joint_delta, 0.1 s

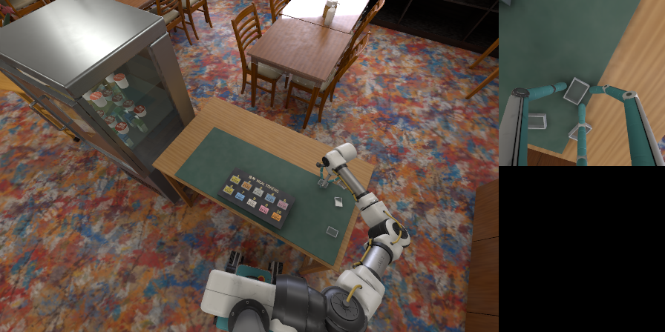R joints 59 39 -68 82 66 -87 61, 639 -283 27, 0 0 -100, 92 -39 0, 48, tips 0 -43 200, 21 12 200, -21 12 199. Torso joints 420. Base. Camera 50 6 1128, 47 11 -88, 23 -97 -1

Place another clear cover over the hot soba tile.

R504502488499504510502499t500499500i500500500m500500501 B500500500
